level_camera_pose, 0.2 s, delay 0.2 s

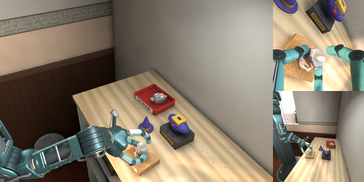R 30 683 563, 77 57 27, 56 -41 -73, 43, tips 0 -31 152, 24 14 151, -27 16 152. Camera 752, 1 62 79, 100 -1 0
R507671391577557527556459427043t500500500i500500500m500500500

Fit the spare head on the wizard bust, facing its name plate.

R507666391577557527556459427025t500508498i496498499m508495498
